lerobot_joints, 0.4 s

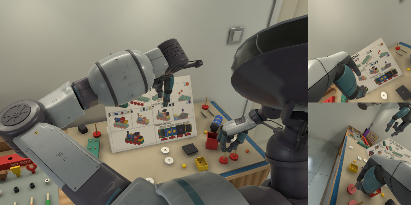R joints 100 79 -87 129 95 -40 -26, 530 -220 89, 4 10 -99, 38 92 11, 0, tips 22 47 153, 25 68 155, 9 54 90. L joints 117 36 -74 119 59 -97 77, 683 22 301, 0 0 -100, -100 0 0, 26, tips 21 -22 153, 23 -82 155, 8 -54 93. Torso joints 418. Base. Camera -66 326 822, 78 -28 -56, -33 -94 2
{"right_j1.pos": 100.0, "right_j2.pos": 78.6, "right_j3.pos": -87.2, "right_j4.pos": 128.9, "right_j5.pos": 95.4, "right_j6.pos": -39.6, "right_j7.pos": -26.2, "right_grip.pos": 0, "right_thumb_x.pos": 21.6, "right_thumb_y.pos": 46.6, "right_thumb_z.pos": 152.6, "right_index_x.pos": 24.8, "right_index_y.pos": 67.6, "right_index_z.pos": 154.8, "right_middle_x.pos": 8.7, "right_middle_y.pos": 54.4, "right_middle_z.pos": 89.6, "left_j1.pos": 116.8, "left_j2.pos": 36.0, "left_j3.pos": -74.1, "left_j4.pos": 119.0, "left_j5.pos": 58.9, "left_j6.pos": -97.0, "left_j7.pos": 76.7, "left_grip.pos": 22, "left_thumb_x.pos": 21.1, "left_thumb_y.pos": -22.1, "left_thumb_z.pos": 153.0, "left_index_x.pos": 23.0, "left_index_y.pos": -82.3, "left_index_z.pos": 154.5, "left_middle_x.pos": 8.3, "left_middle_y.pos": -54.3, "left_middle_z.pos": 93.0, "t1.pos": 418.5, "forward.pos": 0.0, "left.pos": 0.0, "turn_left.pos": 0.0}

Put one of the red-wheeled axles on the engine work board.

{"right_j1.pos": 100.0, "right_j2.pos": 78.6, "right_j3.pos": -87.2, "right_j4.pos": 128.9, "right_j5.pos": 95.4, "right_j6.pos": -39.6, "right_j7.pos": -26.2, "right_grip.pos": 0, "right_thumb_x.pos": 22.4, "right_thumb_y.pos": 54.2, "right_thumb_z.pos": 151.4, "right_index_x.pos": 25.8, "right_index_y.pos": 59.6, "right_index_z.pos": 152.8, "right_middle_x.pos": 8.7, "right_middle_y.pos": 54.5, "right_middle_z.pos": 84.6, "left_j1.pos": 116.8, "left_j2.pos": 36.0, "left_j3.pos": -74.1, "left_j4.pos": 119.0, "left_j5.pos": 58.9, "left_j6.pos": -97.0, "left_j7.pos": 76.7, "left_grip.pos": 16, "left_thumb_x.pos": 21.5, "left_thumb_y.pos": -28.6, "left_thumb_z.pos": 152.5, "left_index_x.pos": 23.5, "left_index_y.pos": -78.6, "left_index_z.pos": 154.0, "left_middle_x.pos": 8.3, "left_middle_y.pos": -54.4, "left_middle_z.pos": 92.0, "t1.pos": 418.5, "forward.pos": 0.0, "left.pos": 0.0, "turn_left.pos": 0.0}
